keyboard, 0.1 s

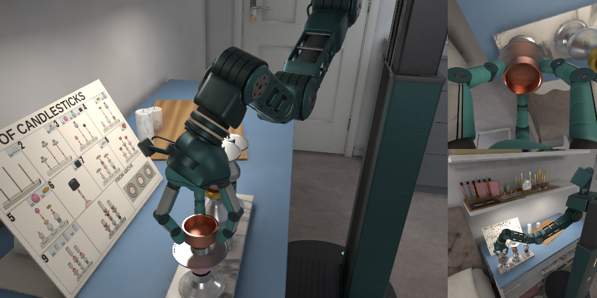R -34 374 474, 0 100 0, 83 0 56, 55, tips 0 -36 152, 31 18 152, -31 18 153. Base. Camera 1285, 0 45 89, 100 -1 0

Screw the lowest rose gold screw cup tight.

> e11 x18 thumb 0 2 -1 index -2 -1 -1 middle 2 -2 -1
